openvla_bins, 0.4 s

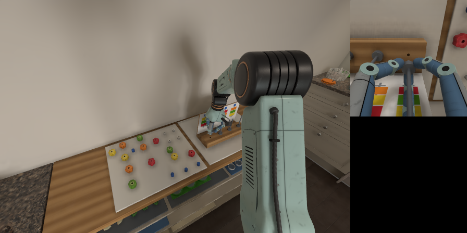R 198 74 781, 0 78 62, -100 -4 4, 19, tips 0 -17 146, 15 8 146, -16 9 146. Base. Head -27 39. Camera 662, 0 -77 -64

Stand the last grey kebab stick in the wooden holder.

128 132 132 129 128 128 7 128 127 129 131 129 130 125 129 130 128 128 128 128 128
